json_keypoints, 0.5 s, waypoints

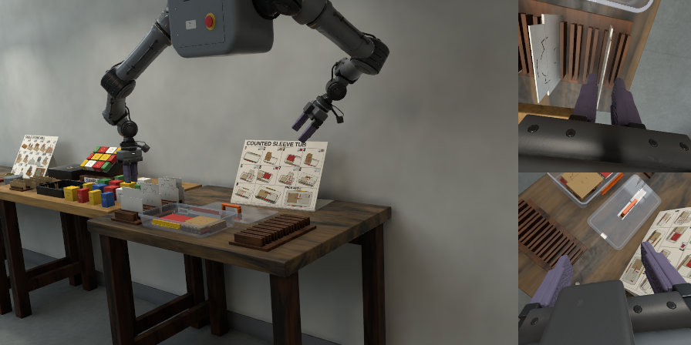R 390 72 1142, -38 56 -74, 53 79 32, 94. L 4 663 972, -5 -1 -100, -99 -15 5, 22. Base. Camera -1108 -1337 1398, 66 73 -19, 73 -68 -6
{"right": {"points": [435.8, 4.7, 1229.8, 359.5, 26.9, 1123.3, 419.7, 116.5, 1159.9]}, "left": {"points": [9.4, 663.6, 1091.5, -16.7, 659.7, 972.5, 24.7, 665.8, 970.6]}, "base": [0.0, 0.0, 0.000]}

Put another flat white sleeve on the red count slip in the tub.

{"right": {"points": [435.6, 4.2, 1229.6, 359.3, 26.2, 1123.2, 419.5, 116.0, 1159.6]}, "left": {"points": [12.1, 670.8, 1090.8, -16.3, 667.0, 972.4, 25.0, 673.3, 969.7]}}
